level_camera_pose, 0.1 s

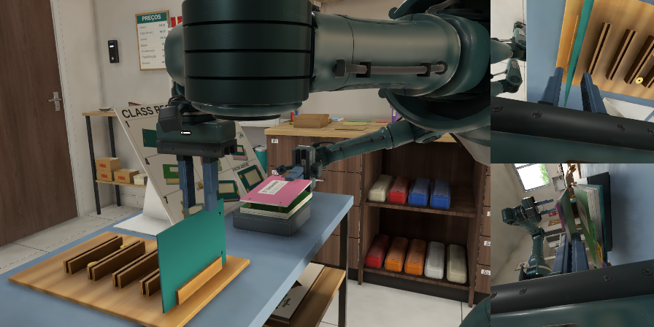R 101 250 928, -46 8 -88, 3 100 7, 3. L -74 182 577, 0 100 0, -89 0 46, 28. Base. Camera 322, -1 22 98, 100 3 0
R525563482454508412503600507003 L481546394500600500411500546028 B500500500

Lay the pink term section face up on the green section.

R526563482454508412504600507000 L481549394500600500411500546028
